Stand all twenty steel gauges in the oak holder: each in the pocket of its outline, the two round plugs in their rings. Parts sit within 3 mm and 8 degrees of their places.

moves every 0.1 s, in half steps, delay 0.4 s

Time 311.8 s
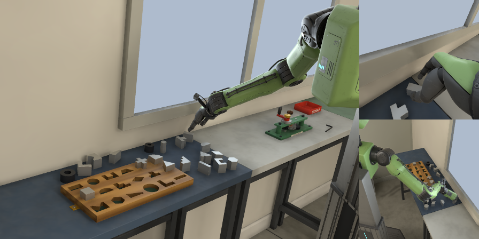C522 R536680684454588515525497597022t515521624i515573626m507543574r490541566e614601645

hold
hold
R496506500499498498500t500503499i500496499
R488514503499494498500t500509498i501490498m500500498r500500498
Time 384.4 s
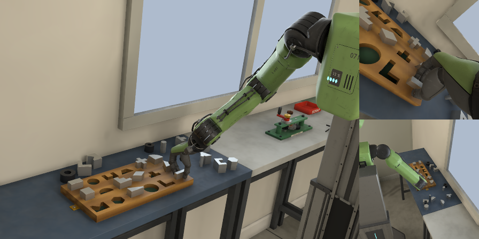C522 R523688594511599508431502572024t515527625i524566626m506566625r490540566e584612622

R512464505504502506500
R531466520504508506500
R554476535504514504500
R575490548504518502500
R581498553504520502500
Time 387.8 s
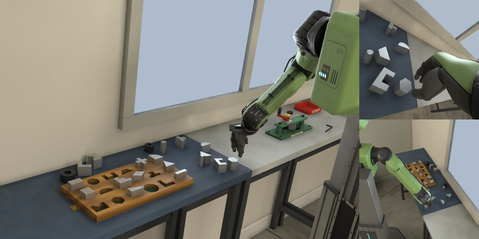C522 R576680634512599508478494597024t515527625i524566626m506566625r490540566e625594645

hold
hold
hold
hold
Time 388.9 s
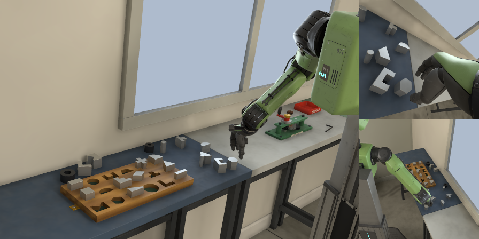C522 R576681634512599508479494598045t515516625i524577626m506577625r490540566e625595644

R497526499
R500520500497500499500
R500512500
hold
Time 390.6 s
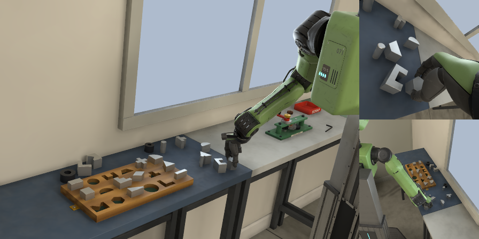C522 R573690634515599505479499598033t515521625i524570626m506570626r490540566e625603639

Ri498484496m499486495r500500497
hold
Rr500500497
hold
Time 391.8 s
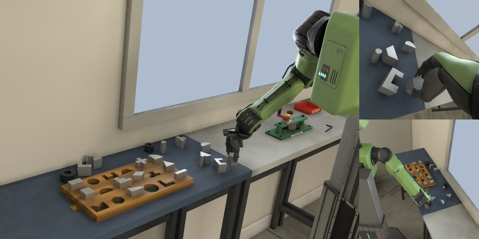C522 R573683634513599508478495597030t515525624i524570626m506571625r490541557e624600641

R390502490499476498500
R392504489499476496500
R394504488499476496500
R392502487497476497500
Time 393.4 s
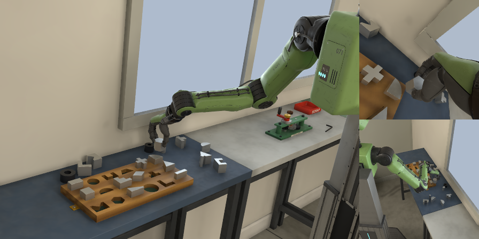C522 R502675626510598515430496572030t515525624i524570626m506571625r490543556e586618624

B500500502
B500500511
B500500525
R499496496500498500500 B500500541
R498496494 B500500554
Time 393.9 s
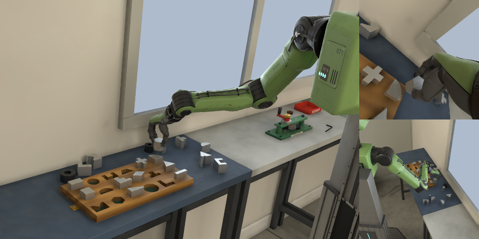C522 R502675626510598515430496572030t515525624i524570626m506571625r490543556e585618624

R498496494 B500500564
B500500570
B500500574
R502498498t502528491 B500500573
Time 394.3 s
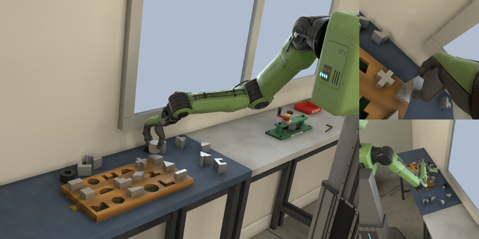C522 R495675615508598516424496565030t515525624i524570626m506571625r490543556e576618618

B500500570
B500500564
B500500555
B500500542
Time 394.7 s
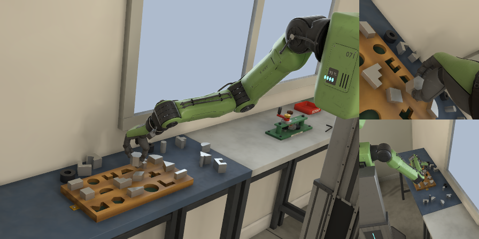C522 R483675587505598517413496550030t515525624i524570626m506571625r490543556e564618608

R502498502 B500500528
B500500513
R501498504
hold
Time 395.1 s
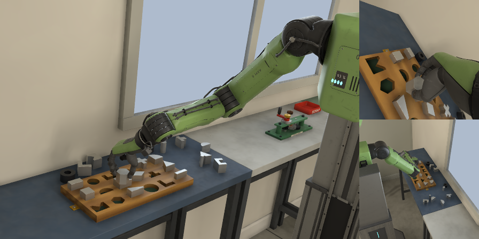C522 R476675555502598518405496531030t514525624i524570626m506570625r490543556e551618590

hold
R501498496
hold
hold
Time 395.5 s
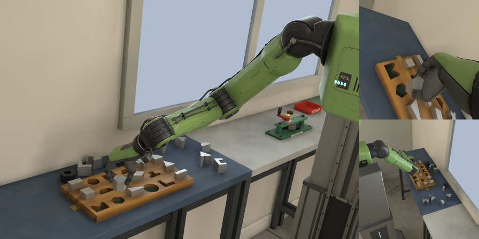C522 R476675550501598518404496527030t514525624i524570626m506570625r490543556e550618589

hold
R501508496498498500500
R501518490494498499500
R501526490494498497500
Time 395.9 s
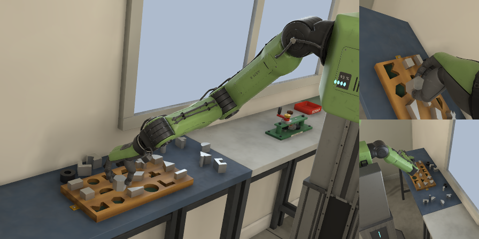C522 R476675549501598518404496527030t514525624i524570626m506570625r490543556e550618589

R501530492494500497500
R501528496496500497500
R500520500
R500516500498500498500
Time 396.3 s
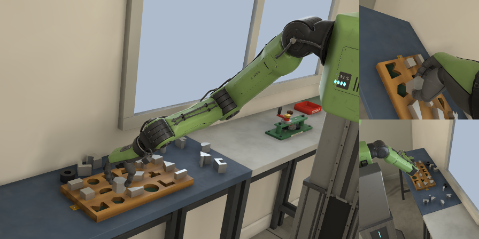C522 R476677548501599516404497527030t514525624i524570626m506570625r490543556e551619587

R500514500
R500508498
hold
hold
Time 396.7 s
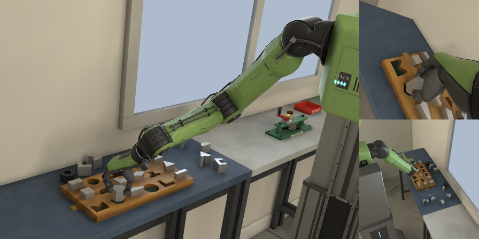C522 R476683548503599513404499527030t514525624i524570626m506570625r490543556e552621585

hold
R502504500500500500500
R500510500
R500510500498500500500
R500508498
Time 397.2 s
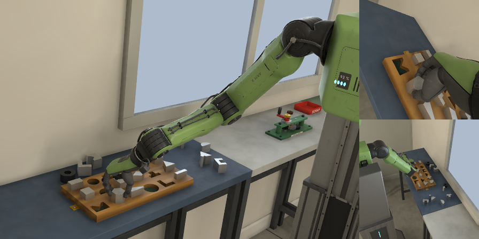C522 R476685548504599513404500527030t514525624i524570626m506570625r490543556e552621585

R502504500
hold
hold
hold
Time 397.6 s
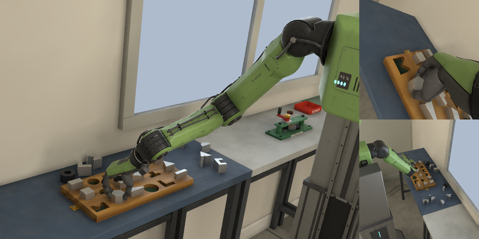C522 R476687548504599512404501527030t514525624i524570626m506570625r490543556e552622584

hold
hold
R502500500
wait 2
R500502498t502522494i499489497m500490496
Rt500508499i500496499m500496499
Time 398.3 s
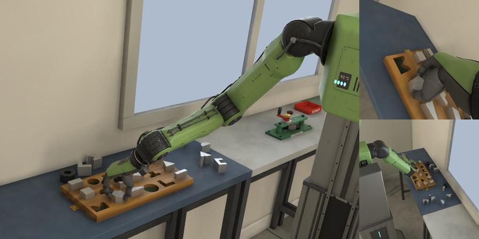C522 R476687548504599512404501527030t514525624i524570626m506570625r490543556e552622584

Rt500499500i500501500m500501500
R502502500t500499499i500503500m500503500
Rt500498499i500504500m500504500
Rt500497500i500504500m500504500
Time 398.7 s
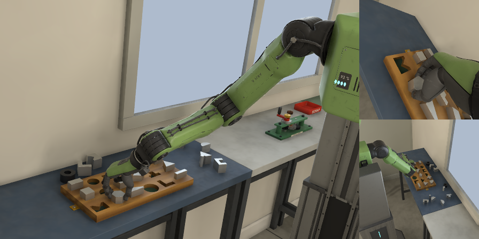C522 R476688548504599512404501527031t514524625i524570625m506570625r490543556e552622584

Rt501492500i500506500m500506500r500498504
Rt501494500i500504500m500503500r500499505
Rt501497500m500502500r500499506
Rr500499506
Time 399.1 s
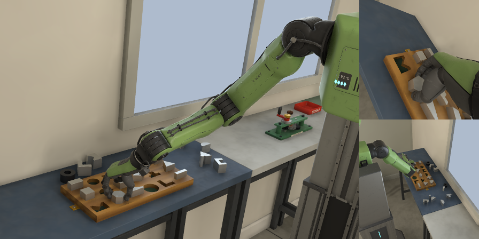C522 R476688548504599512404501527038t514521624i524574625m506574625r490543556e552622584

Rr500499505
hold
hold
hold
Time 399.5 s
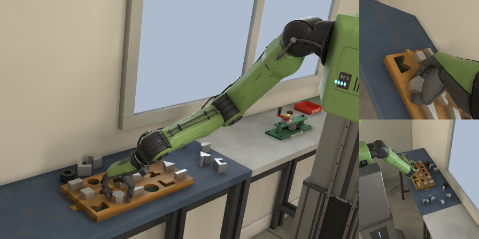C522 R476688548504599512404501527047t515516624i524578625m506578625r490542561e552622584

R500496498
R500484500502500502500
R501470504501500504500
R508462519501498510500
R515464536498496516500
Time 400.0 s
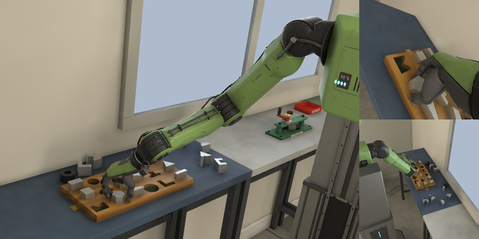C522 R476688548504599512404501527047t515516624i524578625m506578625r490541565e552622584

R525480558491492519500
R526494574485490518500
R528500578482490512500
R527500574483490504500
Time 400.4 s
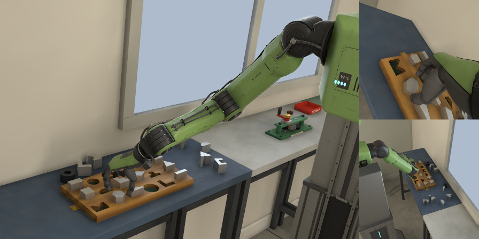C522 R477681552497599512403494525047t515516624i524578625m506578625r490541565e553617593

R525502570484490498500
R525504568485490490500
R524504562486492486500
R521502551490494485500
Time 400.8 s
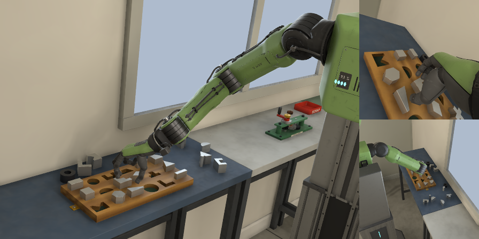C522 R482679567488599500403488519047t515516624i524578625m506578625r490541565e553599614

R517500537494496485500
R511500526496498487500
hold
R501498504
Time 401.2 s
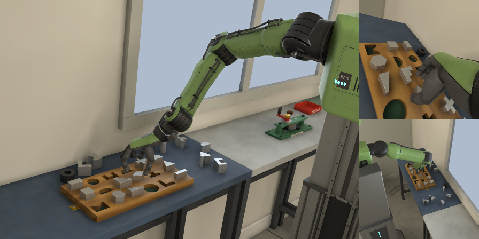C522 R487680580497599489401498513047t515516624i524578625m506578625r490541565e545578620

hold
hold
hold
hold
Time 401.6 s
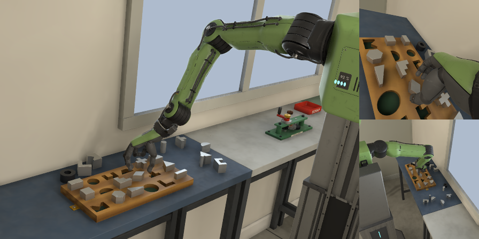C522 R489680583502599487401504512047t515516624i524578625m506578625r490541565e541573619

hold
R500498498
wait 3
B500500497
B500500488
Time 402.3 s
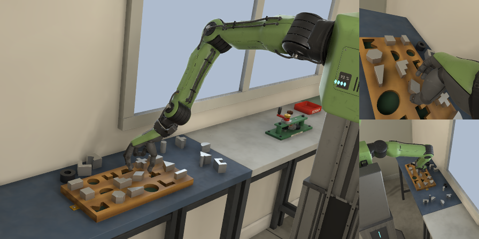C522 R489680583502599487401504512047t515516624i524578625m506578625r490541565e540572618

B500500475
R502500502 B500500462
R502500504 B500500450
B500500440
B500500432
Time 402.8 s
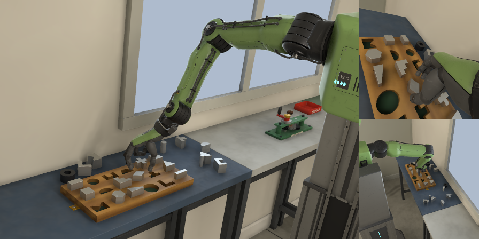C522 R490680586502599488401504514047t515516624i524578625m506578625r490541565e543572622

B500500427
R502500500 B500500423
B500500422
B500500423
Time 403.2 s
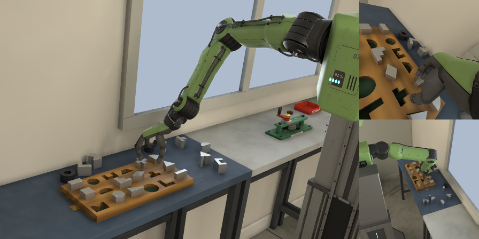C522 R497680605501599487404504527047t515516624i524578625m506578625r490541565e553572632

B500500427
B500500433
B500500441
B500500450
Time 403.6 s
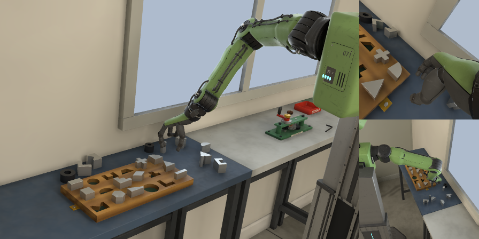C522 R518680637497599488414504550047t515516624i524578625m506578625r490541565e583572651

B500500462
R499498498 B500500475
B500500488
R496498498
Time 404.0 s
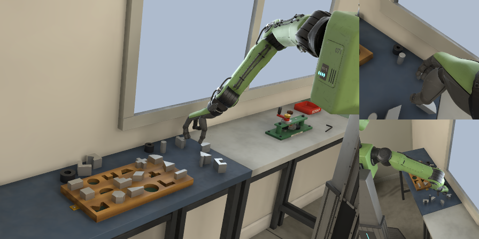C522 R539680658495599488425504566047t515516624i524578625m506578625r490541565e604572658

hold
hold
hold
R503512498500502504500t500502500i500498500m500499500
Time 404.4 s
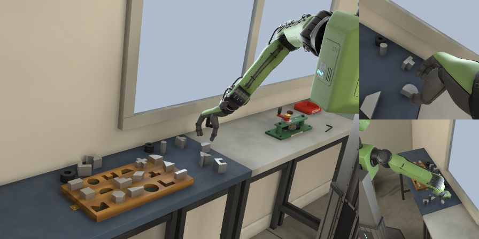C522 R547680664494599489429504571047t515516624i524578625m506578625r490541565e610572660

R502526496500504507500t500505500i500495500m500495500
R504536495500502507500t500505500i500495500
R502538496500500504500t500505500i500495500m500495500
R501534497502500503500t500502500i500498500m500499500
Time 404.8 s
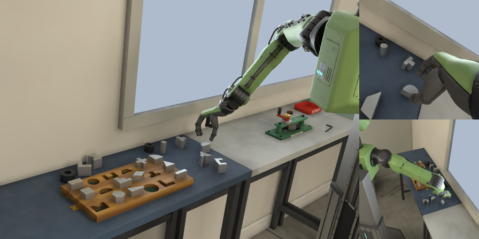C522 R547680663494599489429504571047t515516624i524578625m506578625r490541565e612574659

R497524499t501511498i499494499m500495499r500500499
R497512499t500503500i500498500m500498500r500499500
Rt501512497i499493498m500493498r500500499
Rt499496501i500502501m500501501r500500501
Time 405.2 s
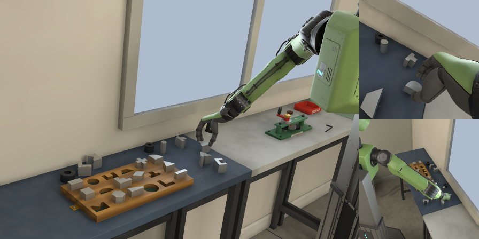C522 R547688663489599489430501572036t515521624i524572625m506572625r490541565e621587654

Rr500500501
Rt499493501m500503501
Rt500503500i500494500m500495500
Rm500495500
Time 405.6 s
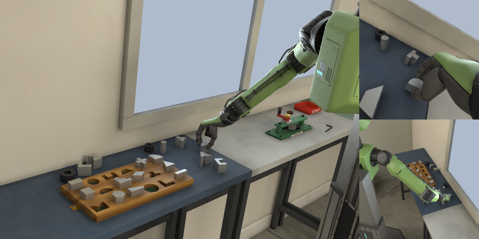C522 R547690663489599490430500572023t516529623i523567624m506568624r490540565e622590653

Rt500505500i500493499m500495500
Rt500504500i500498499m500495500
Rt500499500m500495500
Rm500499500
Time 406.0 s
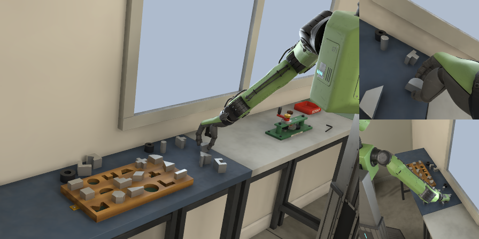C522 R547690663489599489430500572026t515526624i523567626m506568625r490540566e622590653

Rt501510497i499494499m500496498r500500499
Rt502521494i499491498m499493496r500500497
Rt501514497i499494499m500496498
Rt501515496i499493498m500494498r500500497
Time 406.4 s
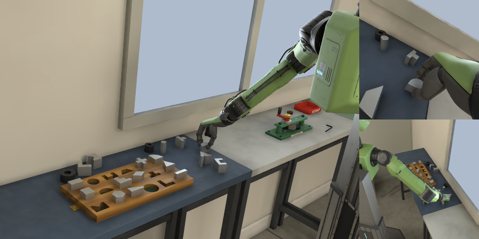C522 R547690663489599490430500572021t515527624i523564625m506563626r490540566e622590653

Rt501517495i499491497m500493497r500500497
Rt501518494i499490497m499491496
Rt502520494i499489497m499490496r500500497
Rt502521493r500500497
